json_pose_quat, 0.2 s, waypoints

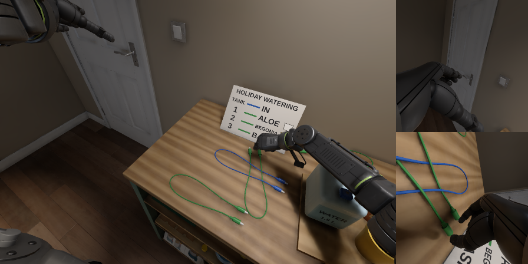R 662 -63 37, 48 8 -88, -16 99 0, 14, tips 12 20 104, 13 58 105, 5 37 62, -8 34 55, -18 33 50. L 431 340 507, 82 -17 -55, -36 -90 -25, 81, tips 13 10 103, 18 -89 104, 3 -89 105, -11 -90 102, -24 -88 86. Base. Head 19 44. Camera 131 28 601, 68 23 -70, 32 -95 0
{"right": {"position": [0.662, -0.063, 0.037], "rotation": [0.249, -0.077, 0.965, 0.020], "gripper": 0.014, "thumb": [0.012, 0.020, 0.104], "index": [0.013, 0.058, 0.105], "middle": [0.005, 0.037, 0.062], "ring": [-0.008, 0.034, 0.055], "little": [-0.018, 0.033, 0.050]}, "left": {"position": [0.431, 0.340, 0.507], "rotation": [0.023, -0.852, 0.223, -0.473], "gripper": 0.081, "thumb": [0.013, 0.010, 0.103], "index": [0.018, -0.089, 0.104], "middle": [0.003, -0.089, 0.105], "ring": [-0.011, -0.090, 0.102], "little": [-0.024, -0.088, 0.086]}, "base": [0.000, 0.000, 0.000], "head": [0.330, 0.774]}

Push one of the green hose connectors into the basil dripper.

{"right": {"position": [0.662, -0.063, 0.011], "rotation": [0.247, -0.070, 0.966, 0.018], "thumb": [0.013, 0.020, 0.104], "index": [0.012, 0.058, 0.106], "ring": [-0.008, 0.033, 0.056]}, "left": {"position": [0.431, 0.340, 0.506]}}
